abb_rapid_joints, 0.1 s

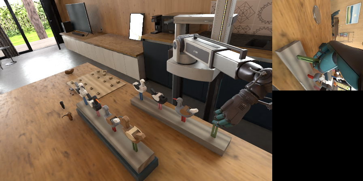R joints -52 93 132 -46 -92 32, 525 382 1057, -4 -61 -79, 99 6 -10, 6, tips 16 35 122, 24 58 121, 6 54 123, -8 29 68, -17 31 60. Torso joints 709. Base. Camera 1049 469 1541, -58 -61 -54, -67 74 -11
MoveAbsJ [-52.0,92.6,132.2,-45.8,-92.1,32.0], vmax, fine, tool0;
g_MoveTo 5.6;
Set_thumb [15.6,35.4,122.4];
Set_index [24.2,57.7,121.5];
Set_middle [6.4,54.5,123.5];
Set_ring [-8.3,29.2,68.0];
Set_little [-17.0,30.8,60.1];
Set_torso [709.3];
Set_base [0.0,0.0,0.0];

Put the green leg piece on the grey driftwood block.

MoveAbsJ [-52.0,92.2,132.0,-45.8,-91.8,32.3], vmax, fine, tool0;
g_MoveTo 0.0;
Set_thumb [16.4,42.5,120.3];
Set_index [23.5,55.7,121.7];
Set_middle [6.0,49.5,121.3];
Set_ring [-8.1,29.5,65.8];
Set_little [-16.1,30.9,61.2];
Set_base [0.0,-0.1,0.0];
